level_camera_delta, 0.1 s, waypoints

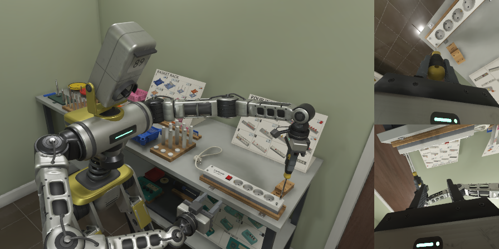R 119 648 721, 62 0 78, -78 1 62, 50. L 411 571 844, 0 100 0, 13 0 99, 33. Base. Camera 793, 2 45 89, 100 -5 0

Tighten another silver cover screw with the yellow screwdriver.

R500500500500499501500 L500499499501428500490
